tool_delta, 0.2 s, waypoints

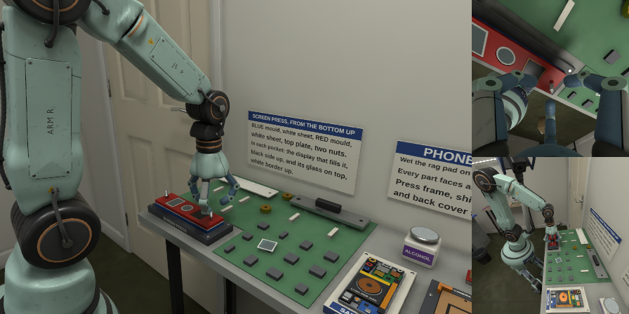R -62 364 667, 0 100 1, 78 0 -63, 46, tips 0 -31 133, 27 15 132, -27 15 132. Base. Camera 422, 0 33 94, 100 0 0

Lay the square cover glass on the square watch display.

R508555494500499490502t500499500i500501500m499501500
